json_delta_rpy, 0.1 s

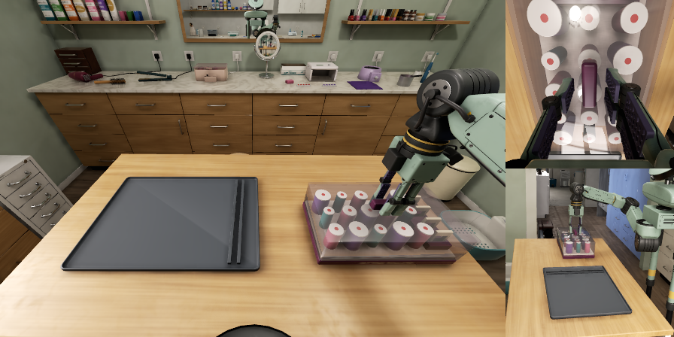R 559 -307 126, 0 1 -100, -100 -1 0, 40. Base. Camera 242 1 473, 78 1 -63, 1 -100 0

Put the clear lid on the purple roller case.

{"arm": {"position": {"x": -2.1, "y": 1.9, "z": 15.5}, "grip": 0.67}}
